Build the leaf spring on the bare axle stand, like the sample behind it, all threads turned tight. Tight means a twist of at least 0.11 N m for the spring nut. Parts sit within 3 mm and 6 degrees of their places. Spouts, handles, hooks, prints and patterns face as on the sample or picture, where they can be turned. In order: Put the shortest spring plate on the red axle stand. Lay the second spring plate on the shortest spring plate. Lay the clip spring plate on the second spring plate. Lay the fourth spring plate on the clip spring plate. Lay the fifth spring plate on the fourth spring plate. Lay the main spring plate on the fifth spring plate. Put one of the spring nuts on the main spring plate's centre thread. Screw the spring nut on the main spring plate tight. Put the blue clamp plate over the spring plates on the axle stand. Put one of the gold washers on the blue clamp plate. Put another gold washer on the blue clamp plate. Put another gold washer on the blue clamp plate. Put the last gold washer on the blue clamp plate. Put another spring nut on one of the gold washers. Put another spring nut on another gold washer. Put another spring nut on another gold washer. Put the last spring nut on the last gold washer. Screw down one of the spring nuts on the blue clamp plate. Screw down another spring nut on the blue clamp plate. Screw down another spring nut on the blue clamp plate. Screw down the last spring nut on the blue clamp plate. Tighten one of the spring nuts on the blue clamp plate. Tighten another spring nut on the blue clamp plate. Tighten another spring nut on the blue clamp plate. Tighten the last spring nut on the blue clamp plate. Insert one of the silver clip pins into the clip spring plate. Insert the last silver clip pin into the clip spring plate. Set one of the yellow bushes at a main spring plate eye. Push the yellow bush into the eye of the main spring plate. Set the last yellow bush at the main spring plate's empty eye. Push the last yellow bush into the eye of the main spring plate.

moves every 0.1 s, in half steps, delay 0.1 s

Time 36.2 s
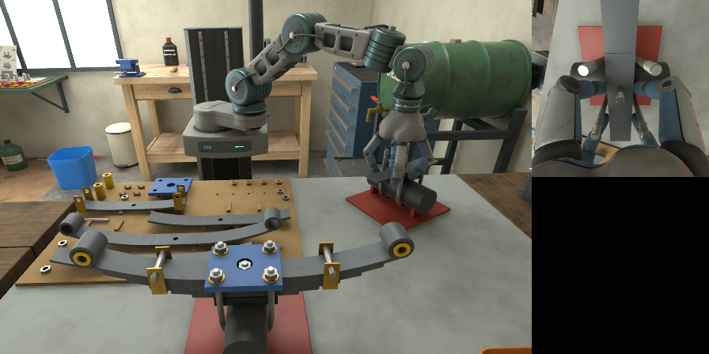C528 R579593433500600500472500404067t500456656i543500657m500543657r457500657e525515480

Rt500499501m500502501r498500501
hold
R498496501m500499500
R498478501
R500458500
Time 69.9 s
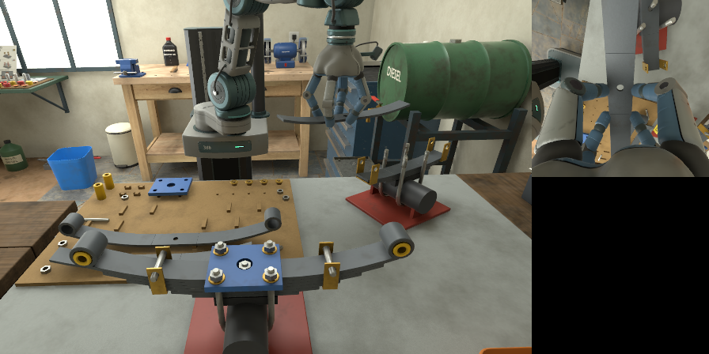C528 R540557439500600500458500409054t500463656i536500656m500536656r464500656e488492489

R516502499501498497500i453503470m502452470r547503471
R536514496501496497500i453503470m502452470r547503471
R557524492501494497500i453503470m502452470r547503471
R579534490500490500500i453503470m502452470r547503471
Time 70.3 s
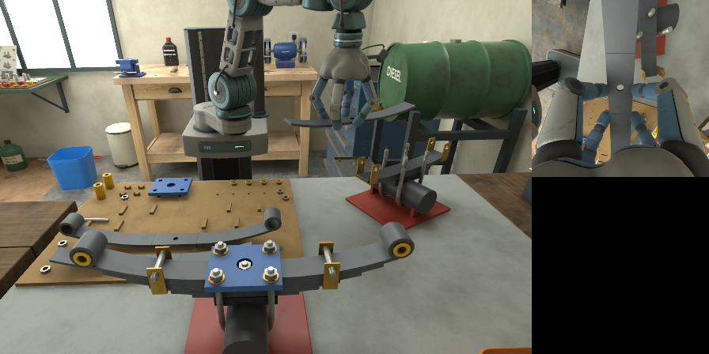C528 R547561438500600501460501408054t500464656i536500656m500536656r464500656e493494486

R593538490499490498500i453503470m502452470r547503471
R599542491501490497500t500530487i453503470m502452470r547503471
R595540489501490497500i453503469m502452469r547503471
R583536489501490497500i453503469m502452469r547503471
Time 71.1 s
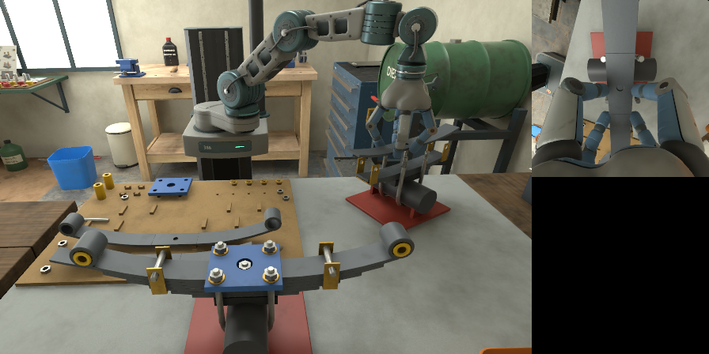C528 R578575434501600501472501404054t500463656i536500656m500536656r464500656e519514476

R498498501i453503469m502452469r547503471
R498496501i453503469m502452469r547503471
Ri453503469m502452469r547503471
Ri453503470m502452470r547503471
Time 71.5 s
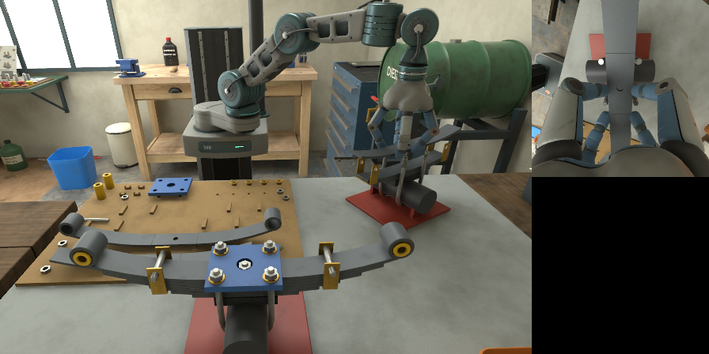C528 R579575433501600501472501404054t500463656i536500656m500536656r464500656e520515475

Ri453503469m502452469r547503471
Ri453503469m502452469r547503471
Ri453503469m502452469r547503471
Ri453503469m502452469r547503471
Ri453503470m502452470r547503472
R495498503i453503470m502452470r547503472
Ri453503469m502452469r547503471
R495498503i453503469m502452469r547503471
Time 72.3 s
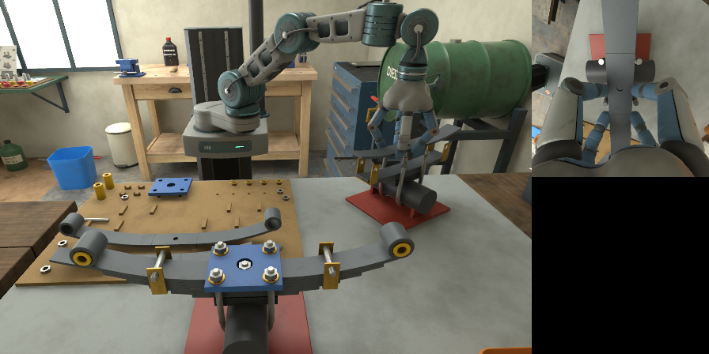C528 R579575434501600501472501404054t500463656i536500656m500536656r464500657e520515475

R495498503500500500500i453503469m502452469r547503471
Ri453503469m502452469r547503471
Ri453503469m502452469r547503471
R498500501i453503469m502452469r547503471
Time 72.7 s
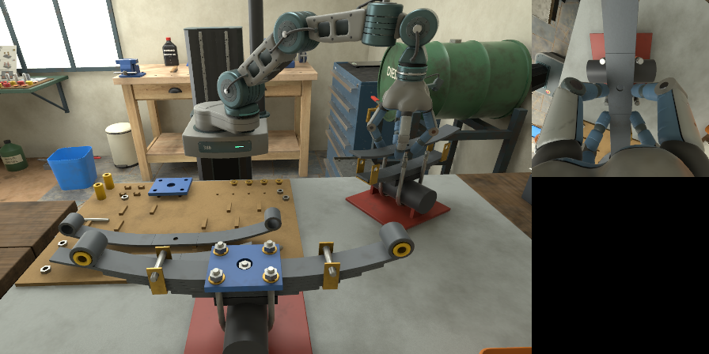C528 R579575434501600501472501404054t500463656i536500656m500536656r464500656e520514476

R498510501t500529487i453503469m502452469r547503471
R497516499i453503469m502452469r547503471
R497516499i453503469m502452469r547503471
R498510501i453503469m502452469r547503471
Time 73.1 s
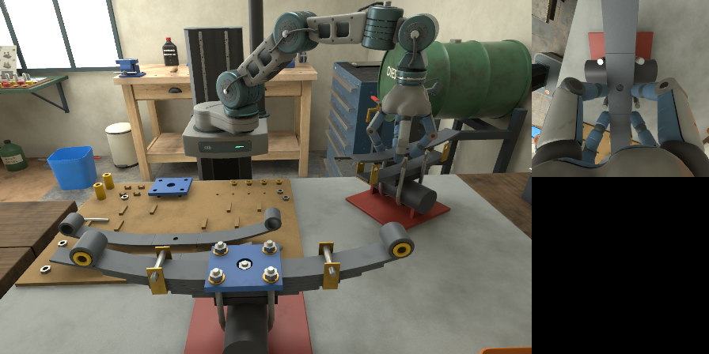C528 R578578433501600501472501404054t500463656i536500656m500536656r464500656e520514476

Ri453503469m502452469r547503471
R498498501i453503469m502452469r547503471
Ri453503469m502452469r547503471
Ri453503469m502452469r547503471
Ri453503469m502452469r547503471
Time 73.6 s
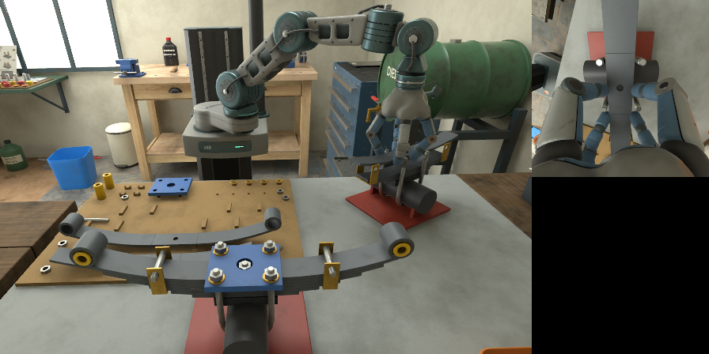C528 R579580434501600501472501404054t500463656i536500656m500536656r464500656e520514476

Ri453503469m502452469r547504471
R499494498i453503469m502452469r547504471
Ri453503469m502452469r547504471
R498494501i453503469m502452469r547504471
Ri453503469m502452469r547504471
Ri453503469m502452469r547504471
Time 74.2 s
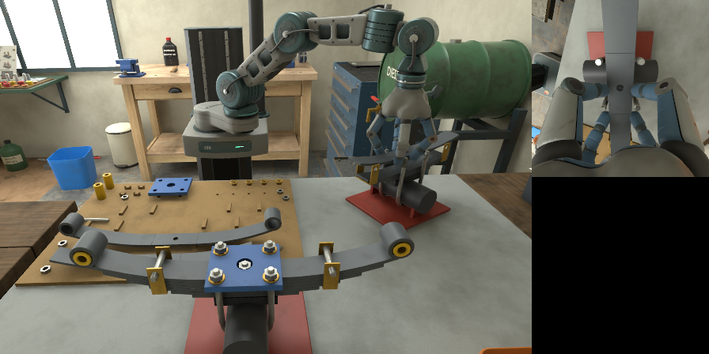C528 R579580433501600501472501404054t500463656i536500656m500536656r464500656e520514476

R498498501i453503469m502452469r547504471
R498506501i453503469m502452469r547504471
R498514501i453504469m502452469r547504471
R498524501i453504469m502452469r547504471
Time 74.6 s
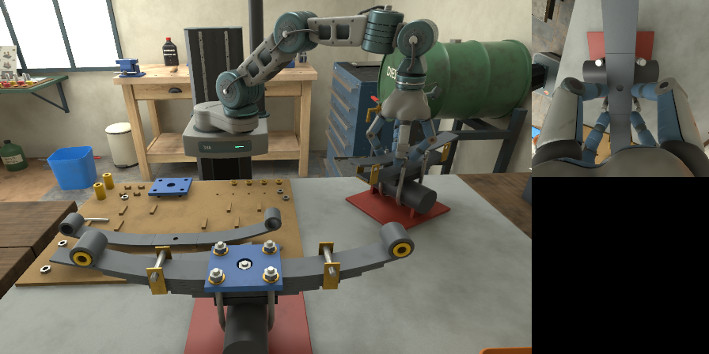C528 R579581434501600501472501404054t500463656i536500656m500536656r464500656e520514476

R498532501i453504469m502452469r547504471
R498530501i453504469m502452469r547504471
R498522501i453504469m502452469r547504471
R498510501i453504469m502452469r547504471
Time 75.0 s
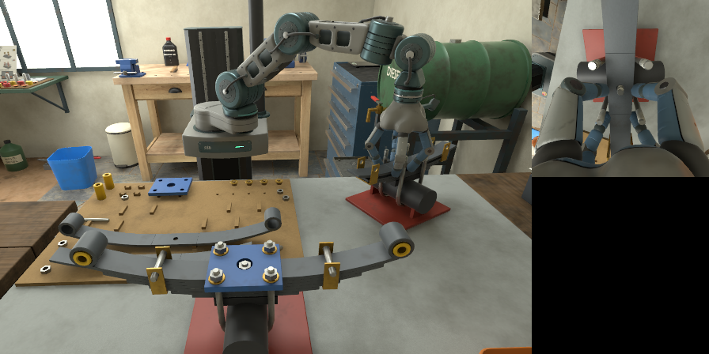C528 R579588434501600501472501404054t500463656i536500656m500536656r464500656e520515476

Ri453504469m502452469r547504471
Ri453504469m502452469r547504471
Ri453504469m502452469r547504471
R498502501t500524491i460503478m502460478r539503480
Rt500509497i483501494m501483494r516501494
Rt500499500i501500500m500501500r499500500
Rt500497500i503500500m500503500r497500500
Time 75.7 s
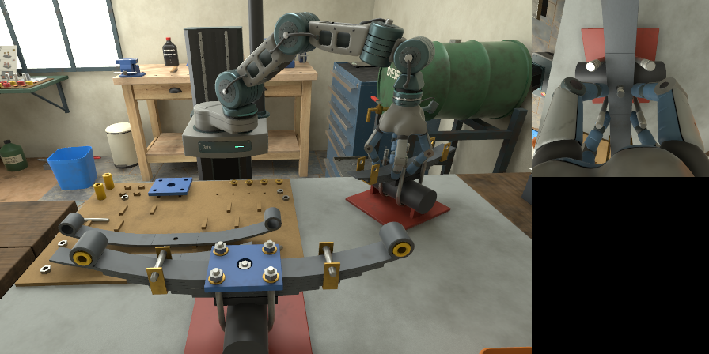C528 R579589434501600500472501404054t500463656i537500656m500536656r463500657e520515476

Rt500496500i504500500m500504500r496500500
Rt500493500i506500500m500507500r493500500
R500500500t500493501i507500501m500507501r493500501
Rt500495501i506500501m500507501
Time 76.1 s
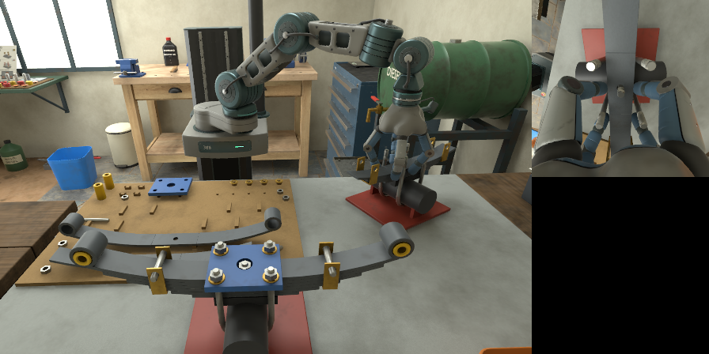C528 R578589434501600501472501404067t500457656i543500657m500543657r457500657e520515476

Rt500499501i503500501m500503501r498500501
Rm500501500
R500498500m500499500
R500484500i499500500
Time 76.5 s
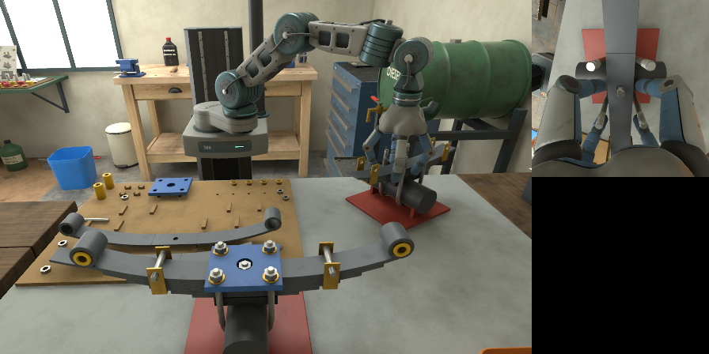C528 R579589434501600501472501404074t500454657i547500658m500547657r454500658e520515475

R500466500
R500448500
R498438501
R499444498
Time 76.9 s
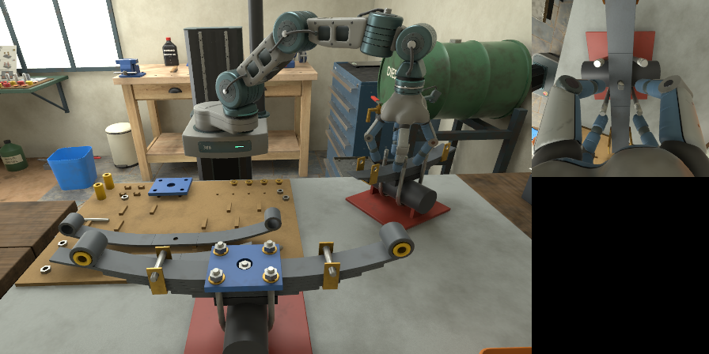C528 R579581434502600501472501404073t500454657i546500658m500546657r454500658e520514476

R499460498e512506507
R498480501499500503500e514502510
Re504500507
R497498499500500500500
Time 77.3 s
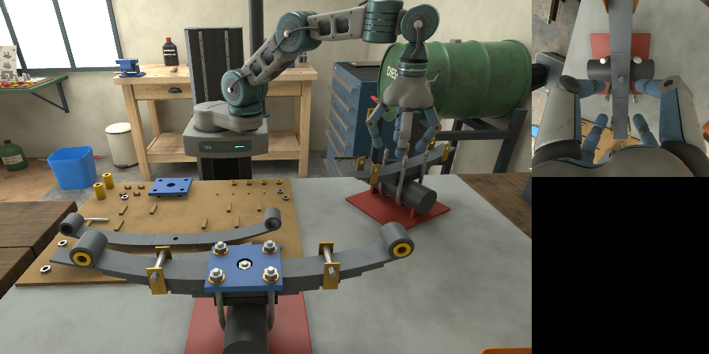C528 R579573434501600501472501404073t500454657i546500658m500546657r454500658e521514477

R498500497
hold
hold
hold
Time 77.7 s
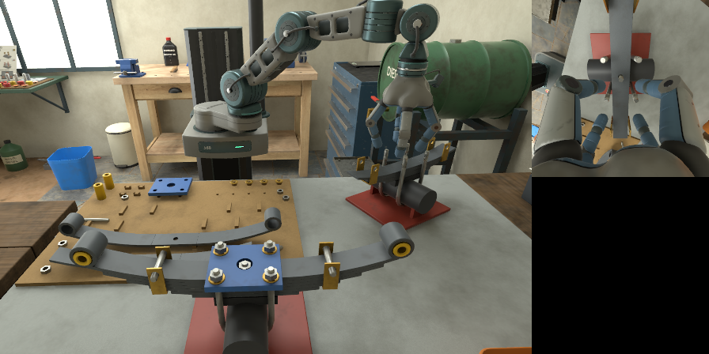C528 R578573434501600500472501404073t500454657i546500658m500546657r454500658e521514477

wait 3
R501500497
hold
R500500500
hold
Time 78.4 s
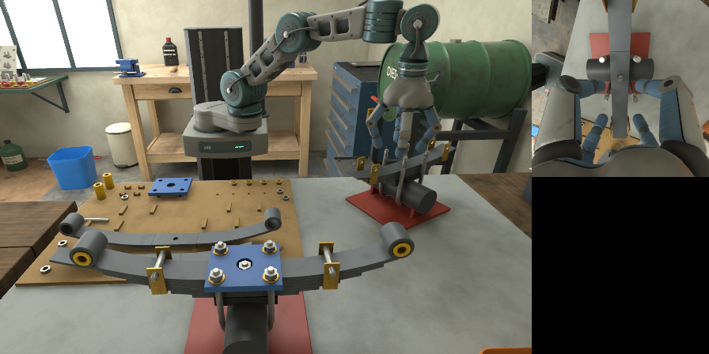C528 R579573433501600500472501404073t500454657i546500658m500546657r454500658e521515477

R498496501t500501500i499500500m500499500r501500500
R499490503
R499482498498500501500e497502495
R498476494e503512493
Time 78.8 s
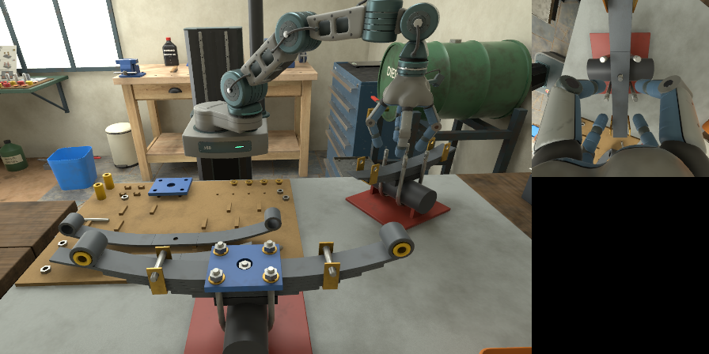C528 R578572433501600500472500404072t500455657i546500658m500546657r454500658e521514477

R495474496502500499500e507514496
R497474502
R494476502502500499500
R484476494500502500500
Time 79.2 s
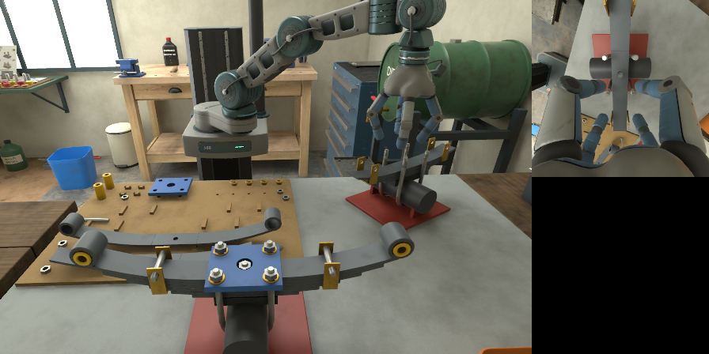C528 R578567433501600501472501404071t500455657i545500658m500545657r455500658e522516476

R457478485500504500500
R425482472500508500500
R405498464500510500500
R401518461501508502500
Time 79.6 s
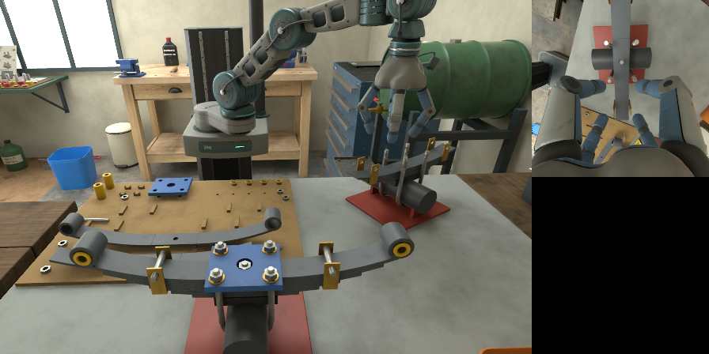C528 R569563430501600501469501405071t500455657i545500658m500545657r455500658e515511475

R401530464501508502500
R400530467501510502500
R400530467500510500500
R403530465500508500500
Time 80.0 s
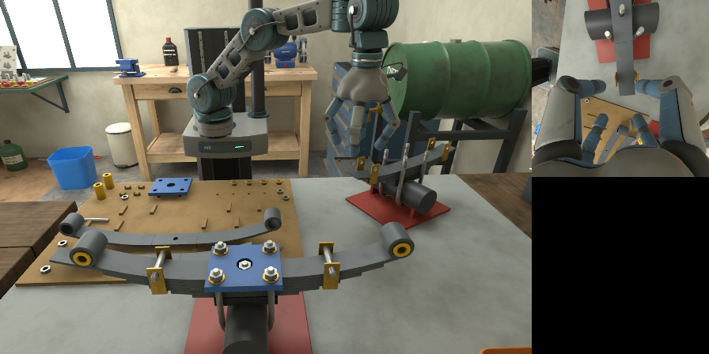C528 R545568421501600501461501408071t500455657i545500658m500545657r455500658e493514468

R402530463501508502500
R402528463501510502500
R403528465501510502500
R401530464500510500500
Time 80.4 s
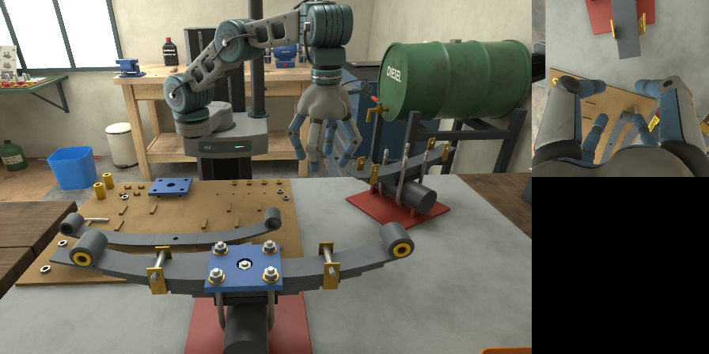C528 R527574414501600500456501410071t500455657i545500658m500545657r455500658e483518465

R402530463500508500500
R402528463501508502500
R403528465501510502500
R403530465500510500500
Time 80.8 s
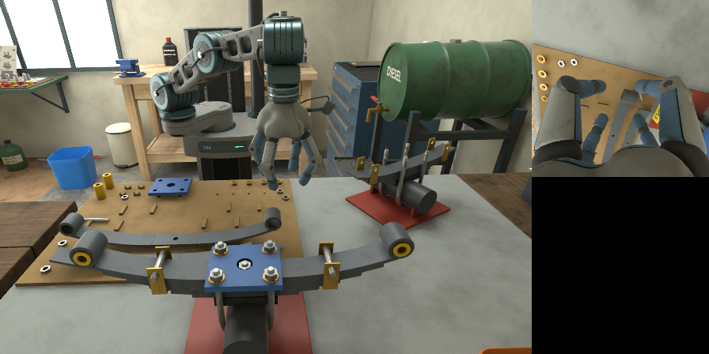C528 R506580407501600501450501413071t500455657i545500658m500545657r455500658e469524462

R401530464500510500500
R402528463500510500500
R405528464500508500500
R403530465501508502500
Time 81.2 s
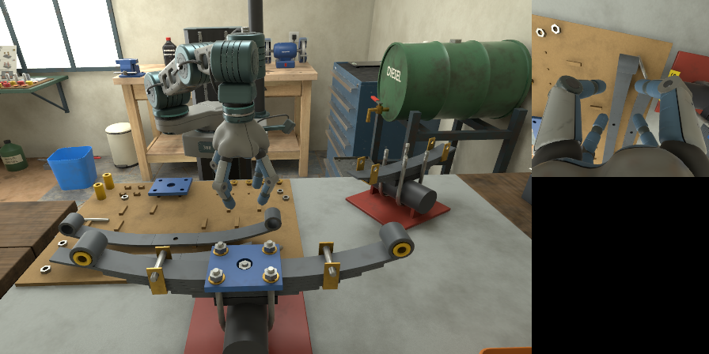C528 R485586399501600501444501417071t500455657i545500658m500545657r455500658e457531460

R401530464501510502500
R402528463498510501500
R402528463498510501500
R402528463500510500500
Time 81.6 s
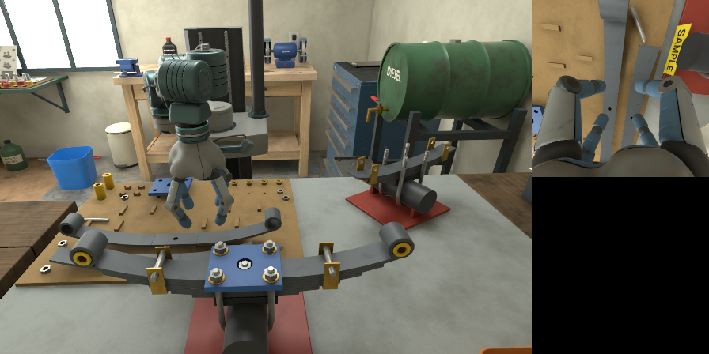C528 R464593391500600501439501421071t500455657i545500658m500545657r455500658e447536456

R405530464500508500500
R409528466498508501500
R422522472498508501500
R438518478500506500500
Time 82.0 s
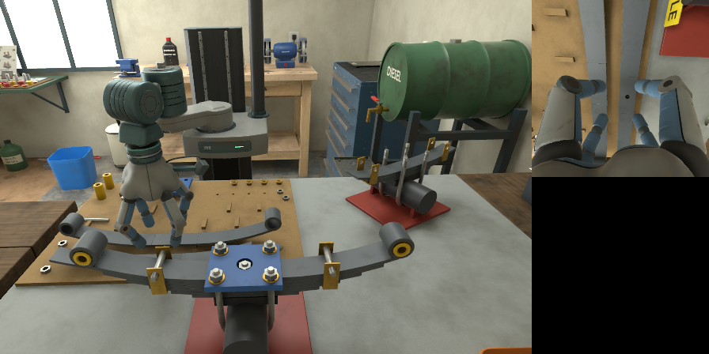C528 R443599384500600501434501425071t500455657i545500658m500545657r455500658e437542451

R461512484500504500500
R478506492
R492502495
hold
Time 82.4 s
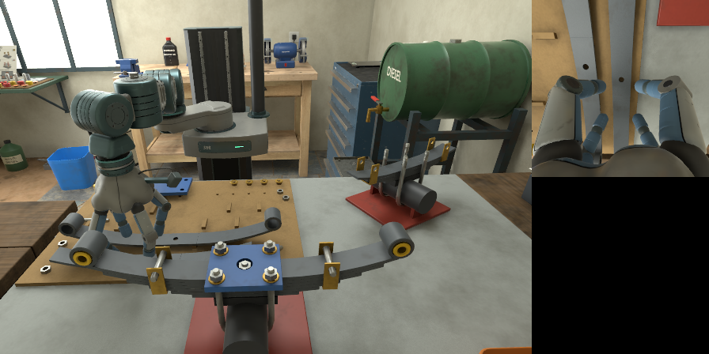C528 R433602380500600501431501428071t500455657i545500658m500545657r455500658e432545448

hold
hold
hold
R500516500
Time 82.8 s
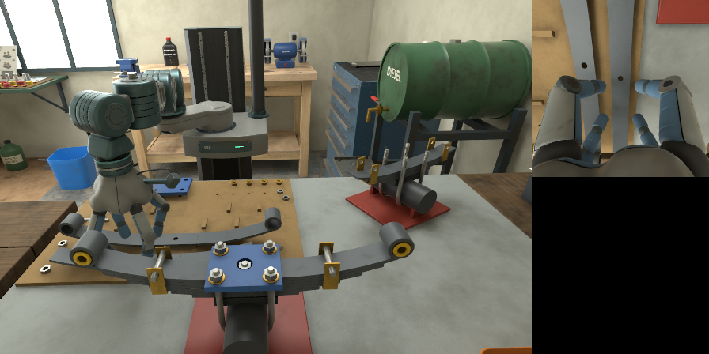C528 R433602380500600501431501428071t500455657i545500658m500545657r455500658e432545448

R500534500
R501544502
R501544502
R500538500
